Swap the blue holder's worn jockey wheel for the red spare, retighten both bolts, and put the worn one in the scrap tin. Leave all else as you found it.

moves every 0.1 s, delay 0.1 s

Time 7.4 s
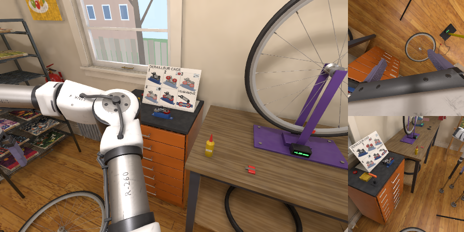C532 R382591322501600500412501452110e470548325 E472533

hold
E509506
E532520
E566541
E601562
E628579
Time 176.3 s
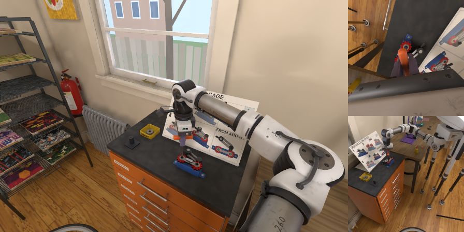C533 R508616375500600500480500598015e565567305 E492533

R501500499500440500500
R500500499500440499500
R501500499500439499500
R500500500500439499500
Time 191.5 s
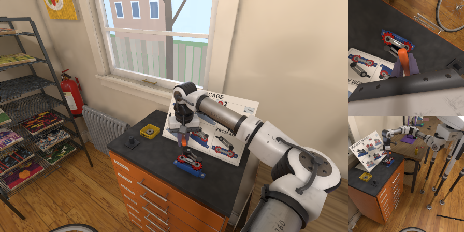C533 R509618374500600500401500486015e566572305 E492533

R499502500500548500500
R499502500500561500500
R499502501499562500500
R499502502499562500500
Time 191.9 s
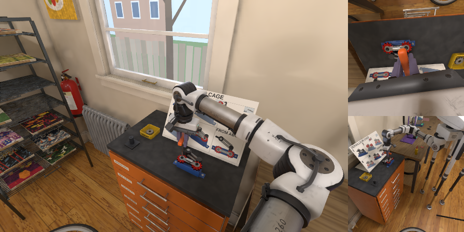C533 R508618374500600500418500557015e565569305 E492533

R499502501500562500500
R499502500501563500500
R500502502500563500500
R500502501500562501500
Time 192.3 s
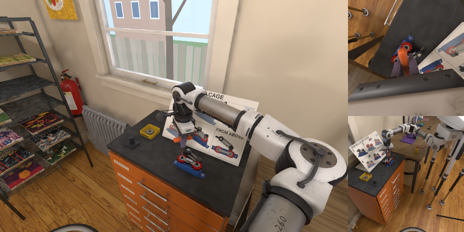C533 R508618375500600500480500598015e565565305 E492533

R500502502500562500500
R500502502500562500500
R500502501500562500500
R501502500501562500500
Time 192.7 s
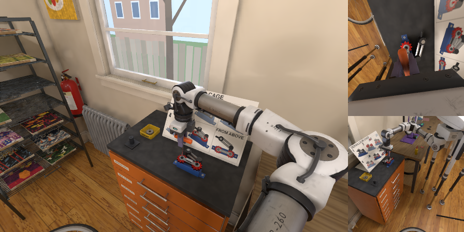C533 R508618375500600499562501579015e563561305 E492533

R501502500501563500500
R502502501500563501500
R501502501499562500500e498493499
R501502500500562500500e501503501
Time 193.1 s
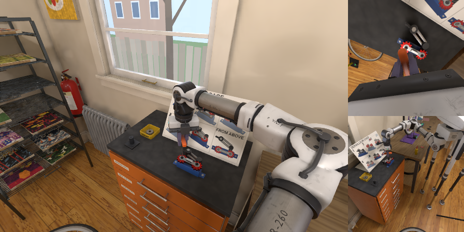C533 R509618375500600500600500503015e562555303 E492533

R501502500500562500500
R501502500500562501500e501500499
R500501500500558500500e501503500
R500498500500534500500
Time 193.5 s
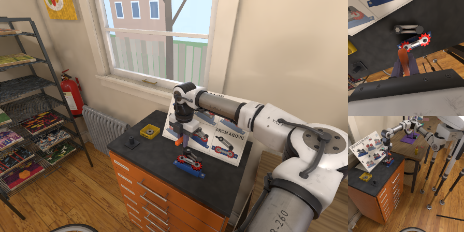C533 R509618375500600500567500426015e562555303 E492533

R500495500500505500500
R500495500500474500500
R500497501500453500500
R500500501500442500500
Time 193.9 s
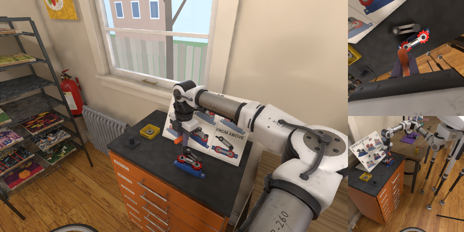C533 R509617375500600500578500437015e563558303 E492533

R499500501500440500500
R498500500500440499500
R498500500500440499500e501507502
R499500500500439500500
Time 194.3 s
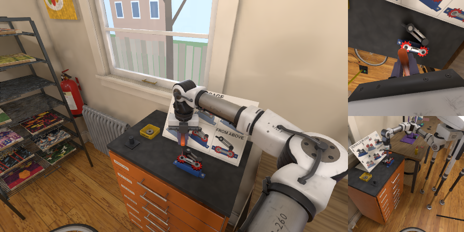C533 R508617375501600500600499506015e564561304 E492533

R500500499500439500500
R500500499500440500500
R500500499500440500500
R499500499500440499500
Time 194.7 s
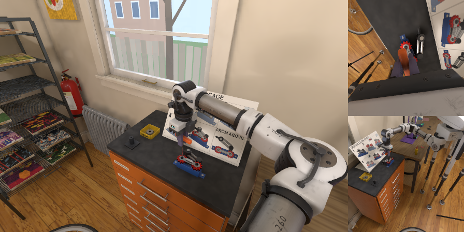C533 R508617375500600500560500580015e564565305 E492533

R499500499500440499500
R500501499500440500500
R500500499499439500500
R501500499500439500500
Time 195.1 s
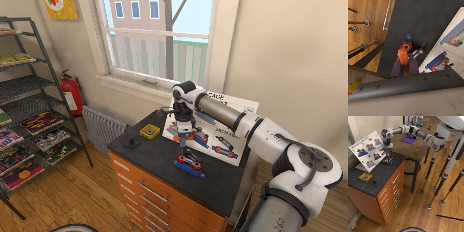C533 R508617375500600500480500598015e565569306 E492533

R500500499500440499500
R501500499500440499500
R501500500500440500500
R501500500500440500500
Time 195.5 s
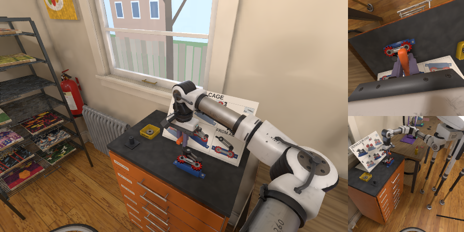C533 R508617374500600500413500549015e565572306 E492533

R501501499500444499500
R500503499500463499500
R500506500500485500500
R500505500
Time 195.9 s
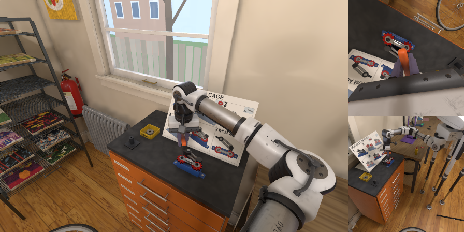C533 R509618374501600500401501487015e565574306 E492533

hold
R500502500
R500502501499500500500
hold
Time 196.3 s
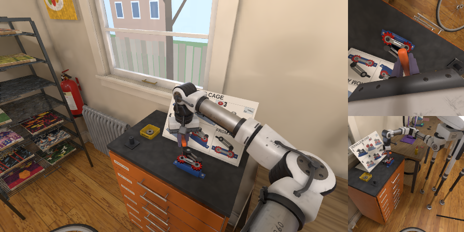C533 R509618374500600500401500486015e565575306 E492533

R500502500
R500502500500504500500
R500502500500524500500
R499501500500547500500
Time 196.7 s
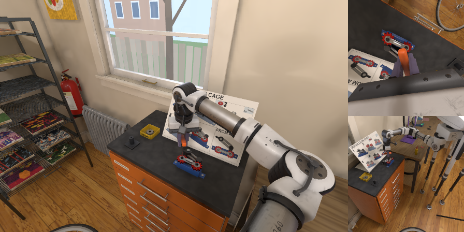C533 R509618374500600500400500490015e565575306 E492533

R499501500500560500500
R499501500500562500500
R499501501500561500500
R500501501500561501500e500496499
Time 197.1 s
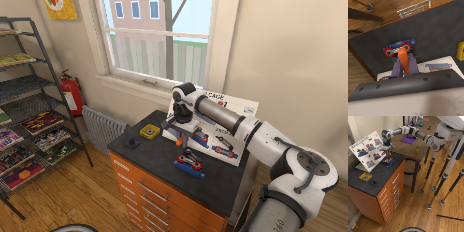C533 R508618374501600500425500566015e565572306 E492533

R500501501500561501500
R500501501500562500500
R500501501500562500500
R500501501500561500500
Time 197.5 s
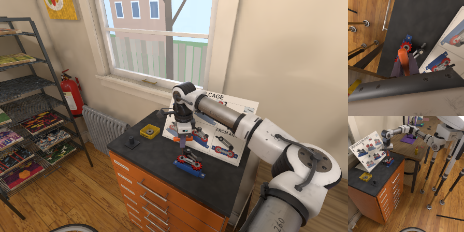C533 R508618375500600500502500600015e565569306 E492533

R500501501500561500500
R501501501500561500500
R501501501500562500500
R501501501500562500500e500494498
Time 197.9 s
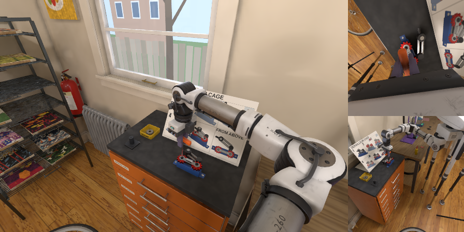C533 R508618375500600500578500563015e564565305 E492533

R501501500500561500500
R501501500500561500500
R501501500500561500500
R501501500500561500500
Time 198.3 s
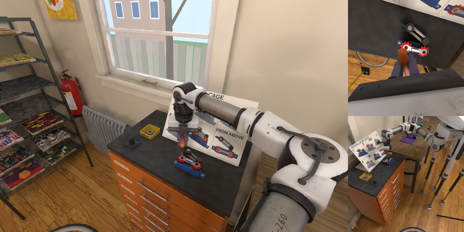C533 R509618375500600500598500481015e564562304 E492533

R501501499500561500500
R501501499500557500500
R500498499500534500500
R500495501499505500500
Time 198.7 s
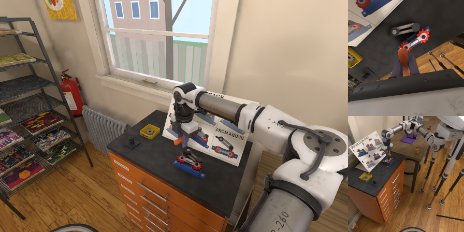C533 R509618375500600500554500416015e563556303 E492533

R500494501499473500500
R500496500500452500500
R500500500501442500500
R498500501500440499500
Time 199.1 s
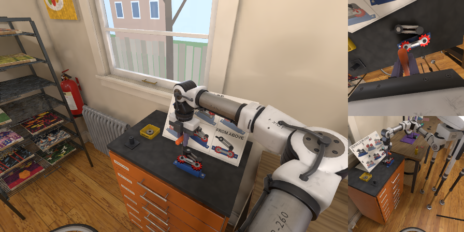C533 R509617375500600500584500446015e563557303 E492533

R498500501500440499500
R499500500500440500500
R500500500500440500500
R500500499500439500500
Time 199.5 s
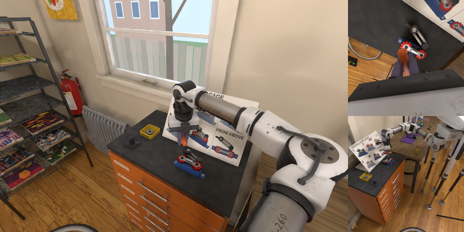C533 R508617375500600500596500527015e564562304 E492533

R499500499500439500500
R499500499500440500500
R499500499500440499500
R499500499500440499500
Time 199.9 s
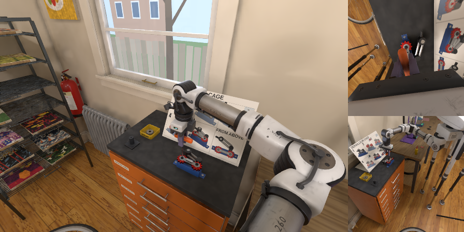C533 R508617375500600500532500595015e565567305 E492533

R500501499500440500500
R500500499500440500500
R501500499500440500500
R500500499500439499500
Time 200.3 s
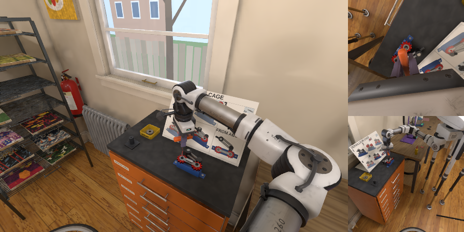C533 R508617375500600500460500591015e565570306 E492533

R501500499500439499500
R501500499500440500500e500510502
R502500499500440500500e500500500
R501501500500444499500e500491498
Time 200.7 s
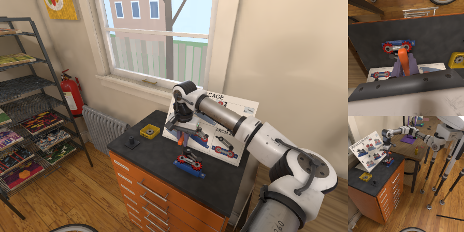C533 R508617374500600500404500529015e565573306 E492533

R500503500500463499500
R499506500
R500505500500497500500
hold
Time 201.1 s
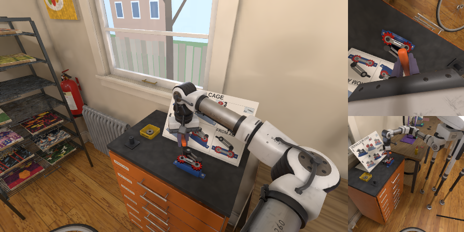C533 R508618374501600500401501486015e565572306 E492533

hold
hold
R500502501499522500500
R499502501499545500500
R499502500500556500500
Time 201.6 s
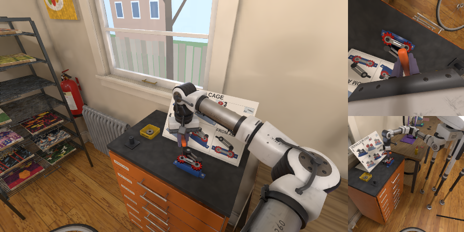C533 R508618374500600500400500495015e565572306 E492533

R499502501500556500500
R500501501500557501500
R500501501500557501500
R499501500501557500500
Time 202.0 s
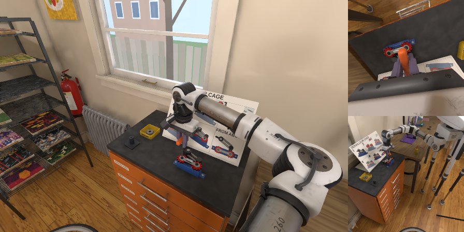C533 R508618375500600499426501567015e565569306 E492533

R500501501500556500500
R500501501500556500500
R500501501500556500500
R500501501500556500500
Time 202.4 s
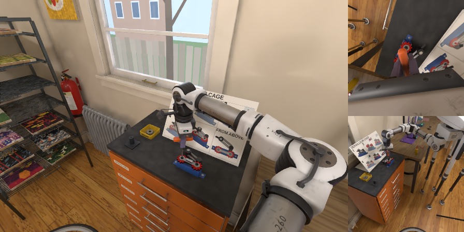C533 R508618375500600500497500600015e564565305 E492533

R500501501500556500500
R500501501500556500500
R501502501500553500500
R501502501500535501500
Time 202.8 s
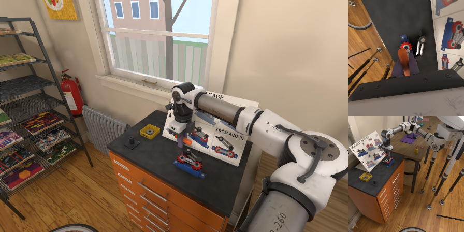C533 R508618375501600500568500573015e563560304 E492533

hold
R500502501500504500500
hold
hold
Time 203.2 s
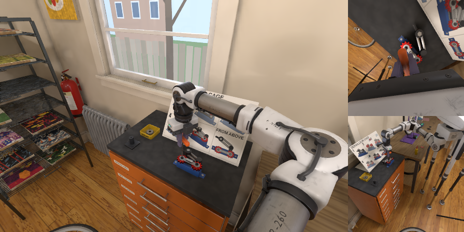C533 R508618375500600499587500549015e563558304 E492533

R500502500501508500500
R500502500501514500500
R500502500501512500500
hold
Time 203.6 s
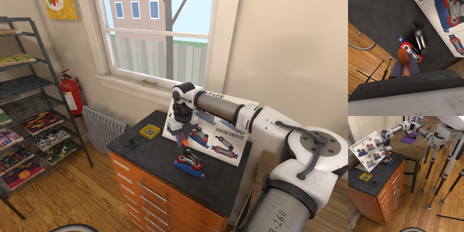C533 R508618375501600500592499539015e562558304 E492533

hold
R500502500500488500500
R500501500500477500500
R500496500500480500500
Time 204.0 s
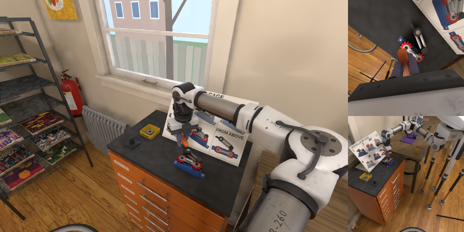C533 R508618375501600500591499542015e563558304 E492533

R500492500
R500492500
R500496500500499500500
hold
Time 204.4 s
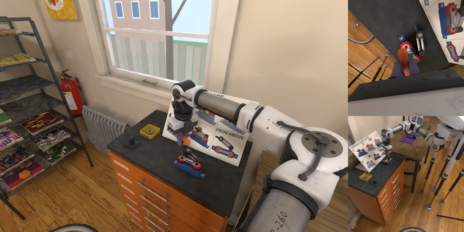C533 R508616375501600500582500557015e563558304 E492533

hold
R501495499500497500500
R502491498500493500500
R505491497500483500500
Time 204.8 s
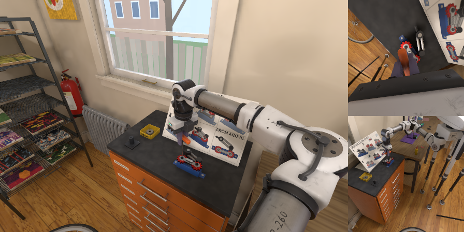C533 R508615375501600500581500559015e563558304 E492533

R507495496500472500500
R509498495500462500500
R511498494500458500500
R511498493500456500500
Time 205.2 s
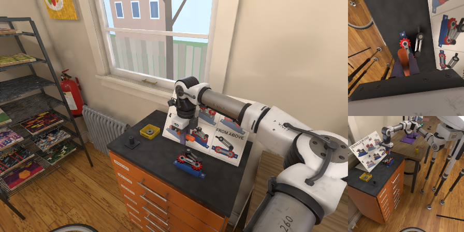C533 R511613374500600500555500584015e565559302 E492533

R511498493500455500500
R510498494500455499500
R511499494500455499500
R511499494500455500500
